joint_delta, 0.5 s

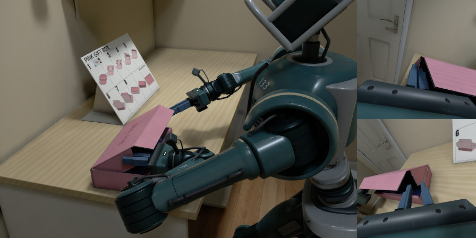R joints 27 77 -46 136 -157 26 65, 444 -180 922, 76 55 -36, 49 -84 -23, 22. L joints 70 35 -110 129 -27 -108 106, 462 130 910, 99 14 -4, 14 -99 3, 2. Torso joints 318. Base. Camera 42 874 1441, 31 -84 -44, -94 -33 -2

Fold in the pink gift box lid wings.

R690528450536798661175509 L499499499499497498501498
